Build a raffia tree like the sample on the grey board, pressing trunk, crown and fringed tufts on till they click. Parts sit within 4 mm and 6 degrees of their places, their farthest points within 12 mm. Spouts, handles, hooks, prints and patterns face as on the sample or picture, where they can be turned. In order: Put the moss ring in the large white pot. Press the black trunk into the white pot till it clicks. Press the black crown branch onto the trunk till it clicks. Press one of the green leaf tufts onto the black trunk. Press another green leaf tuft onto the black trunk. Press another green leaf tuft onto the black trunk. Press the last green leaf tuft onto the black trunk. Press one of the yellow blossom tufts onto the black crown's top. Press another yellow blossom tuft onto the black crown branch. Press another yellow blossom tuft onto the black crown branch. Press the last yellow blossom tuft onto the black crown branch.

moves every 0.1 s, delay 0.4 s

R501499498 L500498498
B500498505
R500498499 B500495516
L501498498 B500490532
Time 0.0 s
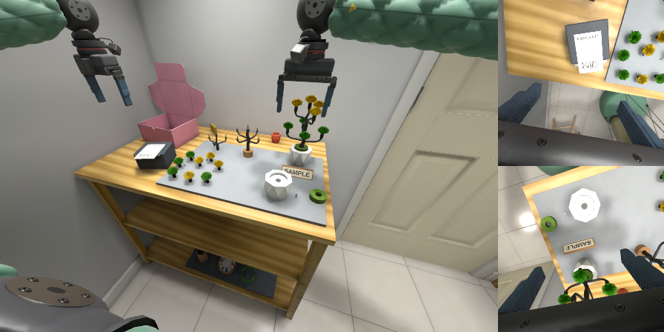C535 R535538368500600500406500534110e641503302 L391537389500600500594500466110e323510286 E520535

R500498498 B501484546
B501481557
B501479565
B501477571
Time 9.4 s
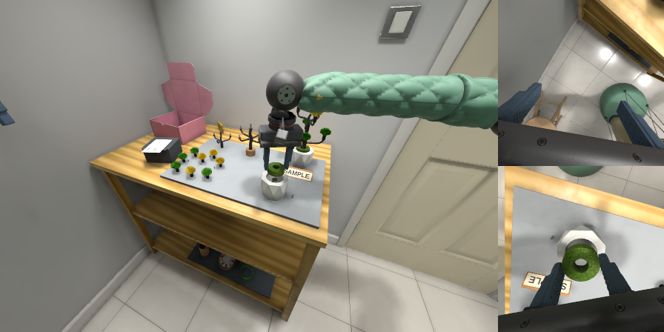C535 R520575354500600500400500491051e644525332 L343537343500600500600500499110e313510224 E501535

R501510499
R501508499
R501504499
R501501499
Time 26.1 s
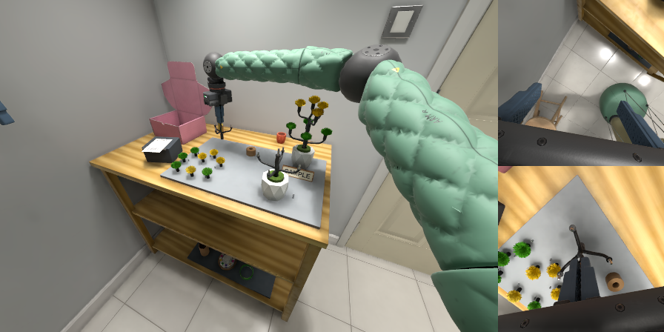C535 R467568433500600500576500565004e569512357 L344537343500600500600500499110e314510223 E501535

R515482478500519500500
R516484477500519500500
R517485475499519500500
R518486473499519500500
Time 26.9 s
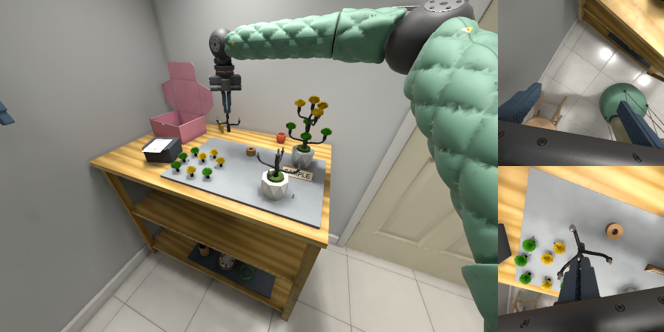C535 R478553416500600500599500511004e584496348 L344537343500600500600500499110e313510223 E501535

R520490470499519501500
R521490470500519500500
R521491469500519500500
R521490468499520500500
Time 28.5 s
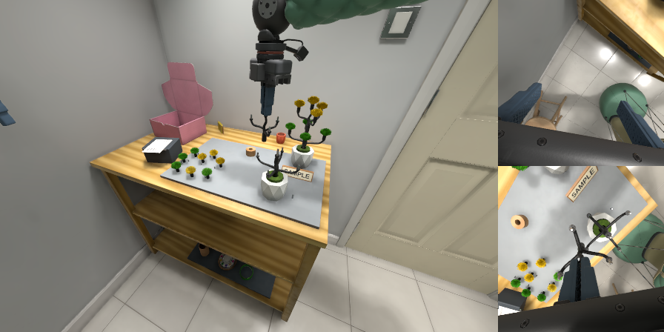C535 R512538366499600500549501413004e624469311 L343537344500600500600500499110e313510224 E501535

R506497492499505500500
hold
hold
hold
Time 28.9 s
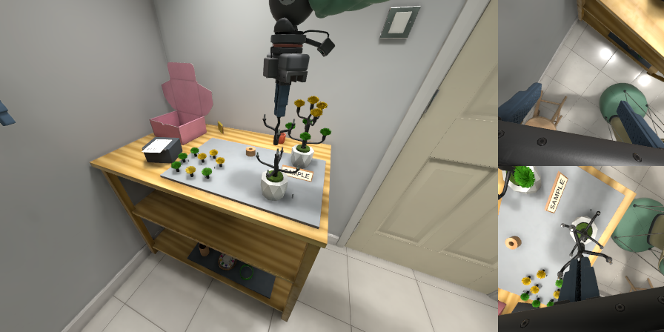C534 R519535356499600500528501404004e632465300 L343537344500600500600500499110e313510225 E501535

R501503499501500500500
R502508499
R502510499
R501509499
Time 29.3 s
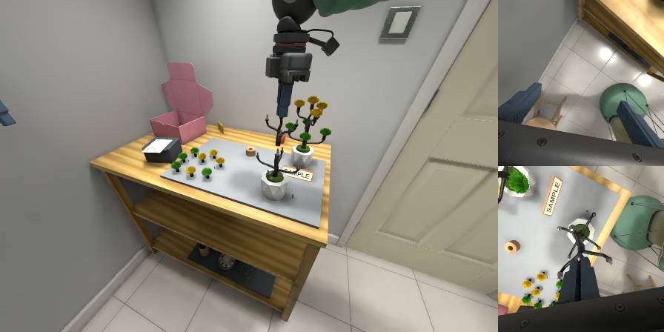C535 R520535354499600499526500403004e633464298 L343537344500600500600500499110e313510224 E501535

R501509499
R501510499
R501510499
R501510499
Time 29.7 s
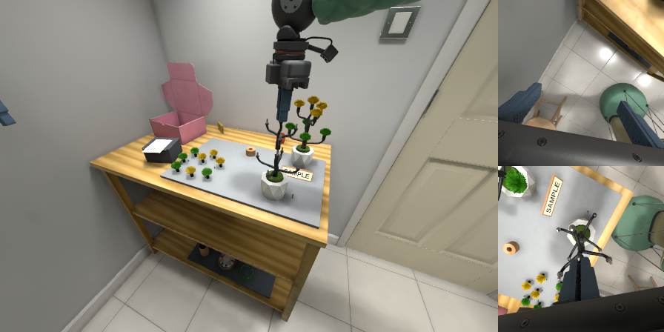C534 R520539355499600500526500403004e633465299 L343537344500600500600500499110e313510224 E501535

R501509499
R501512499500500500500
R501513499
hold
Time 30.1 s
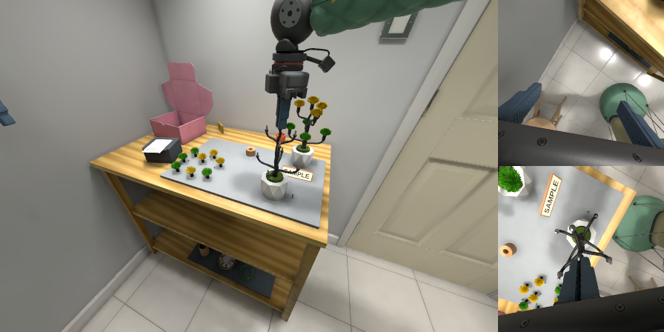C534 R520543355500600500526500403004e633466301 L343537344500600500600500499110e313510224 E501535

hold
hold
R501505499
R501498499
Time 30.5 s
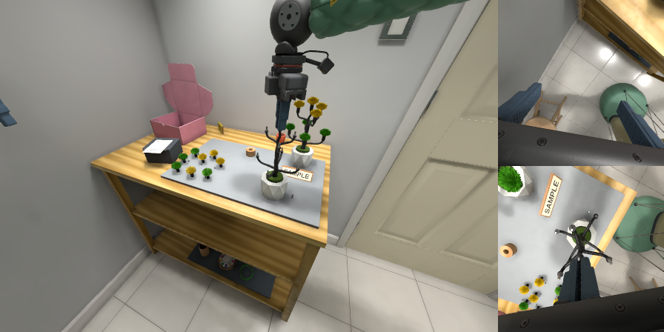C534 R520543355500600501526501403004e633467302 L343537344500600500600500499110e313510225 E501535

R501496499
hold
hold
R501496498
hold
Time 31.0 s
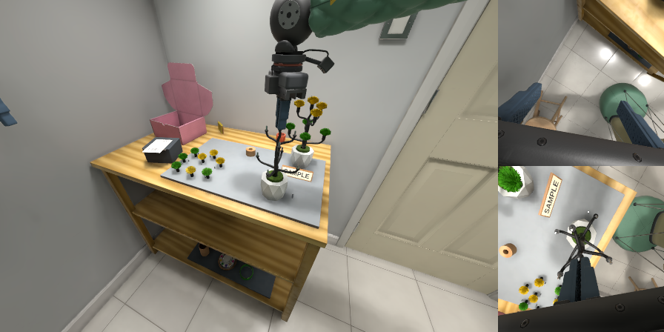C534 R520543355500600500526500403004e633467301 L343537344500600500600500499110e313510225 E501535

hold
R501497499500500500522
hold
hold
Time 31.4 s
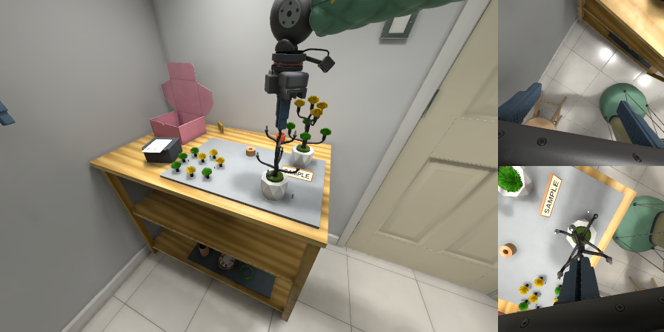C535 R520543354500600500526500403004e633466301 L343537344500600500600500499110e313510224 E501535

hold
hold
hold
hold
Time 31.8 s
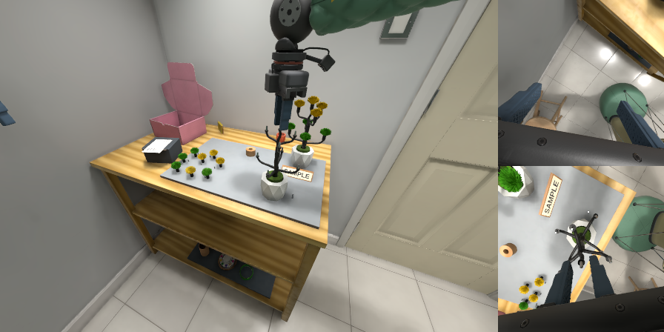C535 R520542354500600500526500403026e633466301 L343537344500600500600500499110e313510224 E501535

hold
R501491499e495496499
R498484500501499499527e491493499
R485487503501496497500e477491510
R471497508501493496500e462490523
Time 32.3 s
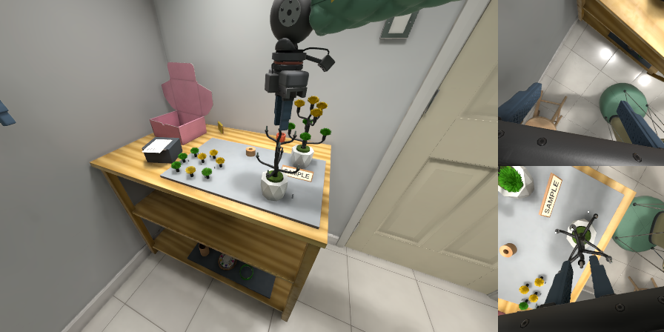C535 R520543355500600500526500403026e633466301 L343537344500600500600500499110e313510224 E501535

R462513512501492495500
R460525513502493496500
R462531512502493496500
R463533511502494497500
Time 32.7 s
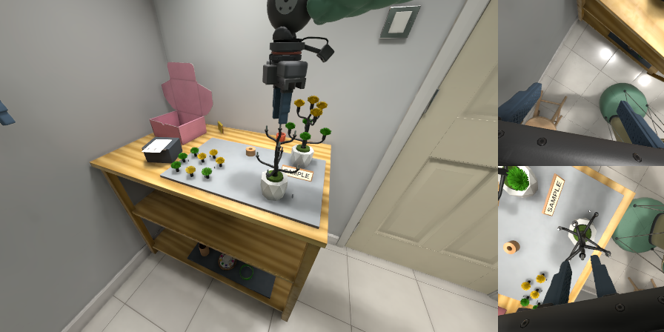C534 R517538355502600501528501404040e629463301 L343536344500600500600500499110e312510225 E501535

R463534511502494497500
R463535511502494497500
R464534511502494497500
R462536511502494498500e447513527
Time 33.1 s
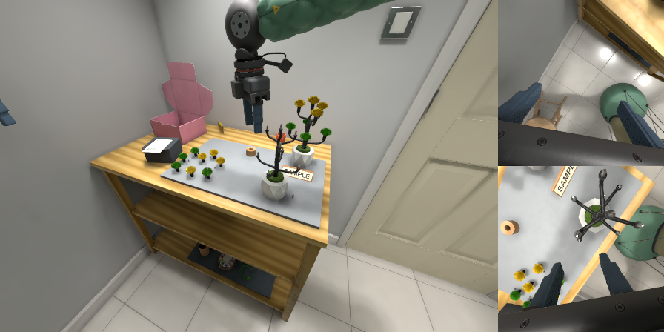C535 R500547361509600503539500408053e610461313 L343537344500600500600500499110e313510224 E501535

R462535512503495498500e447514525
R463535511503495497500e448518525
R464534511502494497500e449521523
R466532510502495498500
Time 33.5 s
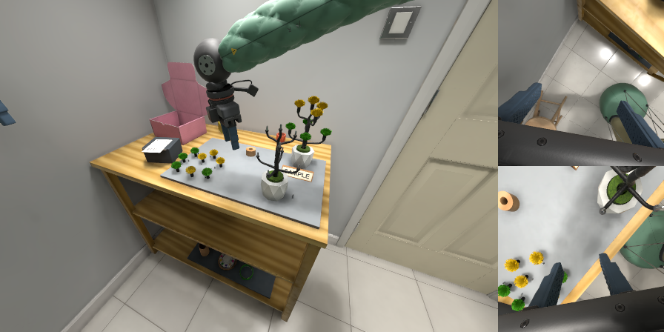C535 R484563366514599507547499412053e590465325 L344537344500600500600500499110e313510224 E501535

R475524508502496499500
R484515505502497499500
R493507502
hold
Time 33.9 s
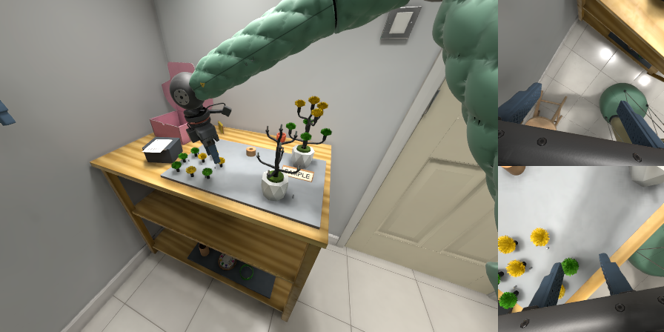C535 R467579371517598511554500416053e569471334 L344537343500600500600500499110e314510224 E501535

hold
R501498499
R501499499
R501505500499500500500
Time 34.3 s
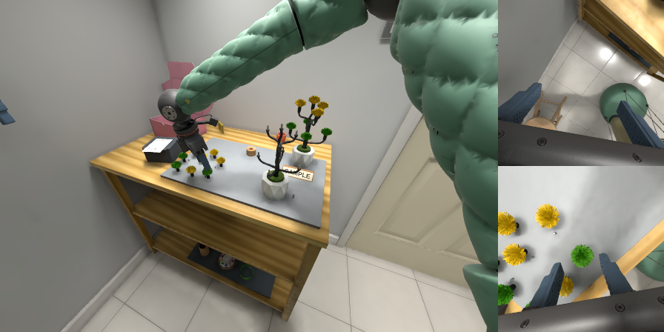C535 R459587374519597513557500418053e559475337 L344537343500600500600500499110e314509224 E501535

R503512500
R504516501
R504516501500500501500
R504515500
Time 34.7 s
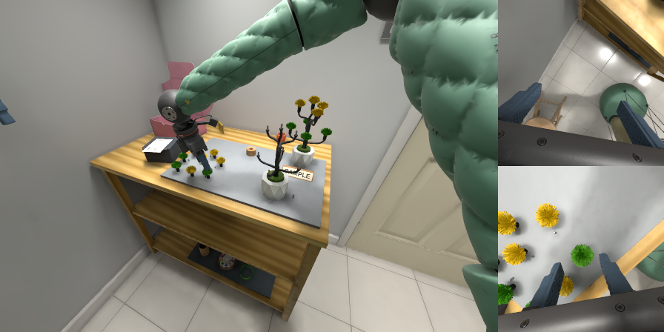C535 R459587374519597513557500418053e559475337 L344537343500600500600500499110e314510224 E501535

R504512500
R502506500
hold
hold
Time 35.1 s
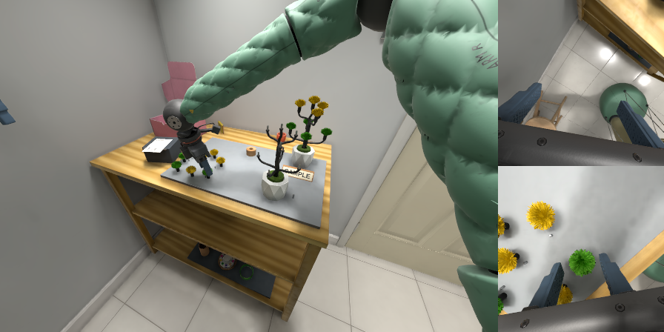C535 R460594375518598512557500418053e558478340 L344537343500600500600500499110e314510224 E501535

R501499499500500500468
hold
hold
hold
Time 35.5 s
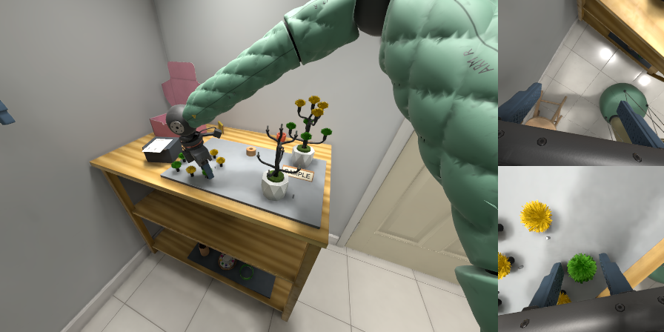C535 R461597375518598513557500418053e558480341 L344537343500600500600500499110e314510224 E501535

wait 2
R502491499
R504482498
R514473496
R525467493
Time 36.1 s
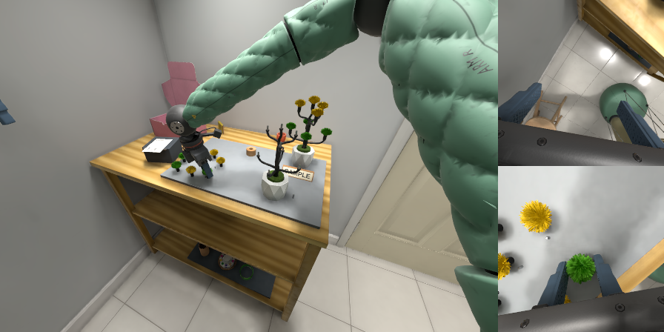C535 R461597375518598512557500418037e558480341 L344537343500600500600500499110e314510224 E501535

R534465491
R538466490
R540466489
R540467489
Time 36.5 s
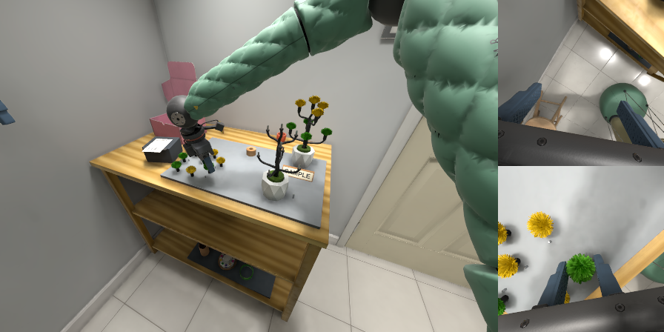C535 R465589374518598513557500418037e562477339 L344537343500600500600500499110e314510224 E501535

R541467489e537486480
R542468489
R540469489
R538471489
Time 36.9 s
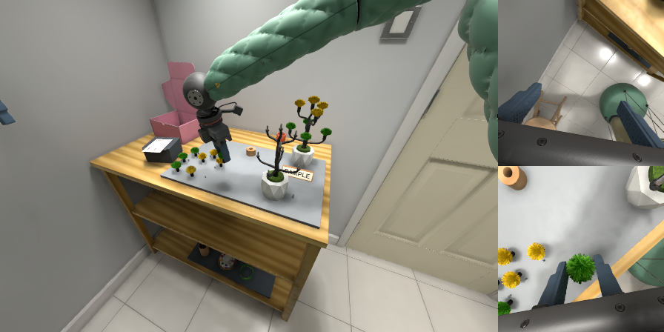C535 R480575370518598513557500418037e579469331 L344537343500600500600500499110e313510224 E501535

R529479492
R521485494
R510492497
R503496499
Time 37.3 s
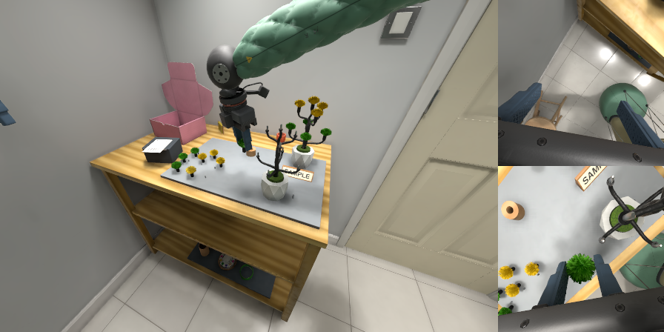C535 R497562366518598513557500418037e598463321 L344537343500600500600500499110e313510224 E501535

hold
hold
R505503495
R508507493
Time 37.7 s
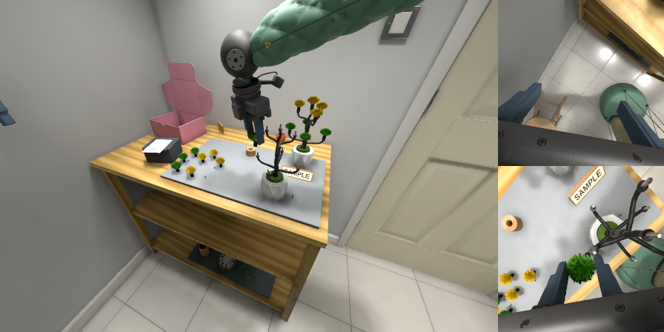C534 R504557364518598512557500418037e607462315 L343537344500600500600500499110e313510224 E501535

R506509494
R503510497
R501511499
R501510499
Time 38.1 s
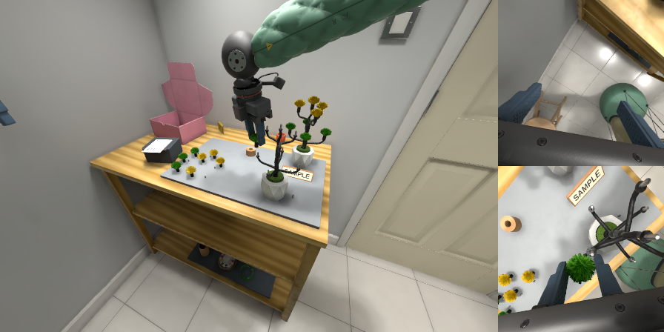C535 R506558363518598512557500418037e608462315 L344537344500600500600500499110e313510224 E501535

R501510498e493503507
R502510498e493503506
R503510498
R504514498
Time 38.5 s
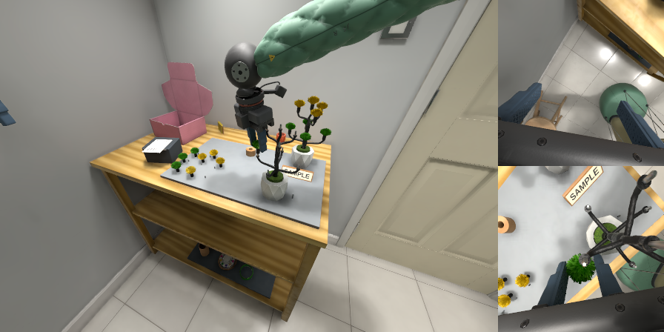C535 R506563363518598512557500418037e608463316 L343537344500600500600500499110e313510224 E501535

R504514498
hold
hold
hold
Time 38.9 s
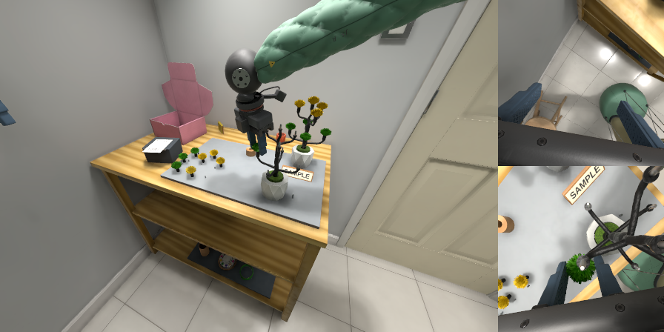C534 R506565363518597514557501418037e608463317 L344537344500600500600500499110e313510225 E501535

R503506498
R502499499
R501497499
R501497499
hold
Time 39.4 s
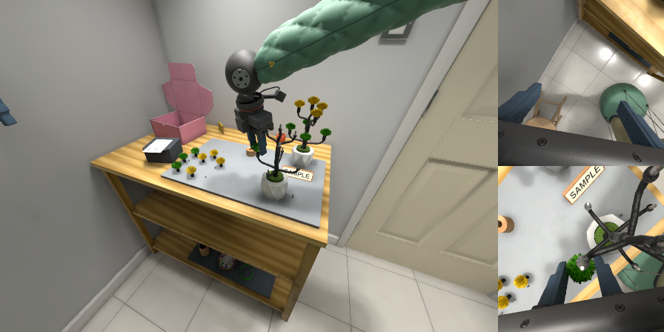C534 R506565363518597514557501418037e608463317 L344537344500600500600500499110e313510225 E501535

hold
R501497499
hold
R501497499500500500515
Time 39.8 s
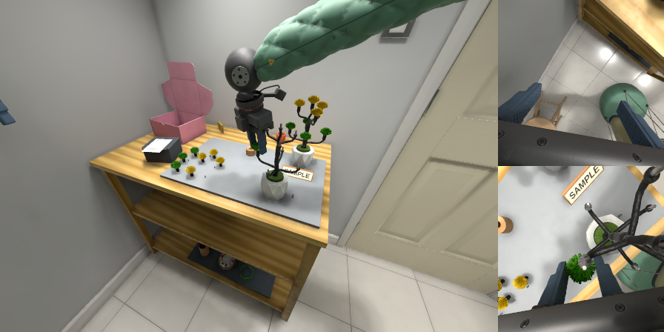C535 R506564362518598512557500418037e608463316 L344537344500600500600500499110e313510224 E501535

hold
R501498499
R501500499
hold
hold
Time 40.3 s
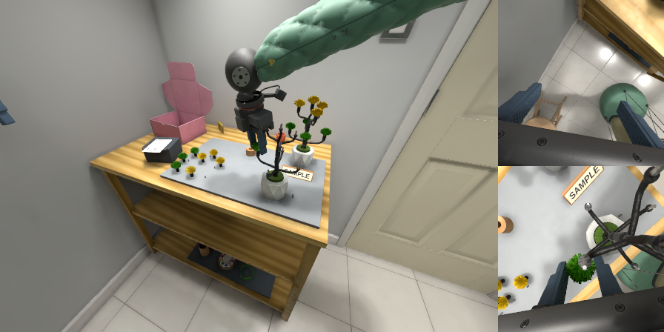C535 R507564362518598512557500418041e608463316 L343537344500600500600500499110e313510224 E501535

hold
hold
hold
R499491498
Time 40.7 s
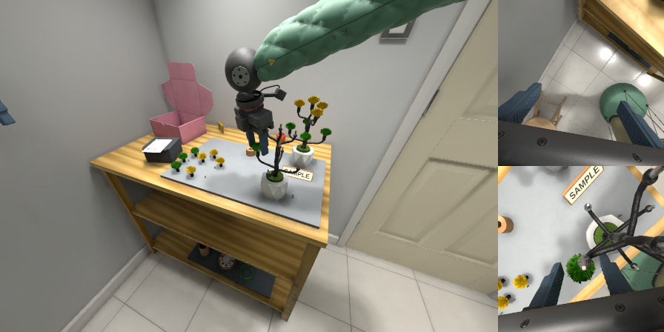C535 R507564363518598512557500418052e608463316 L344537344500600500600500499110e313510224 E501535

R497482497500499500500
R494477497500495500500
R489478498500491500500
R481485502500486500500
R472493505500482500500e479504515
R467502508500481500500e474507520
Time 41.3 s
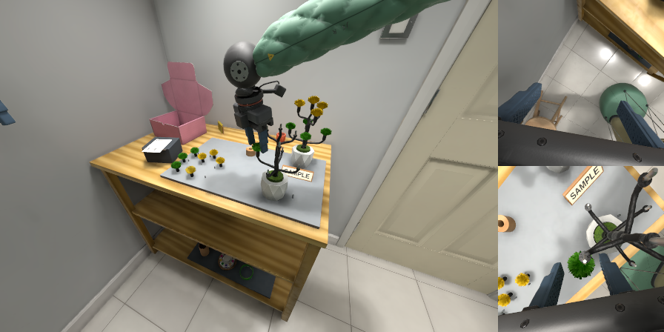C535 R506561362518598512558500418052e608462315 L343537344500600500600500499110e313510224 E501535

R463508509501481501500
R463513510501481501500
R461515511500480500500
R460517511500480500500
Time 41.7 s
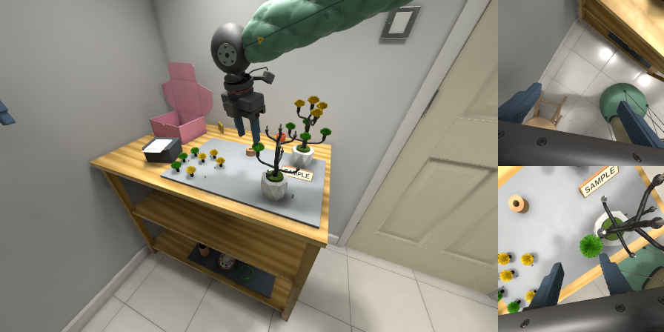C534 R498555363516598516573499431052e604462317 L343537344500600500600500499110e313510224 E501535

R458519512501481501500
R458520512501481501500e464521526
R457522512500480501500e462523526
R458521512500481501500
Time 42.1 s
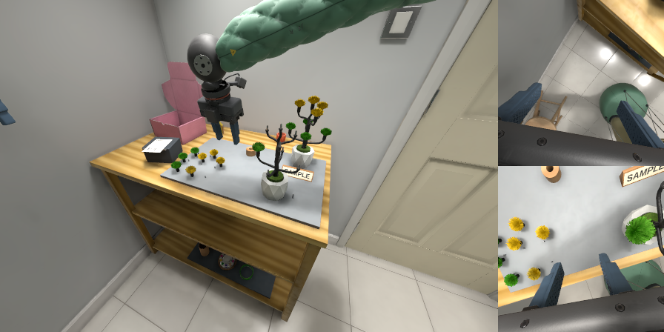C535 R481560368510598519589499455052e592467327 L344537344500600500600500499110e313510224 E501535

R457522513501480501500
R457522513501481500500
R457522512501481500500
R458521511500481501500
